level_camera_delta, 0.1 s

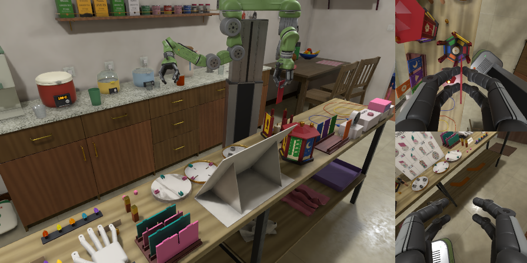R -169 416 1478, 4 70 -71, -99 15 9, 45, tips 18 -30 147, 18 30 147, -18 30 147, -18 -30 147. L 462 408 1345, -1 100 -2, -69 0 72, 0, tips 19 7 146, 18 -7 146, -18 -6 146, -18 7 145. Base. Camera 709, 0 46 89, 100 0 0

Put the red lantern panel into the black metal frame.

R493509484502500499501t500499500i500500500m500500500r500500500 L493507484502500499500t500487493i500520490m500518490r500483491 B502498500
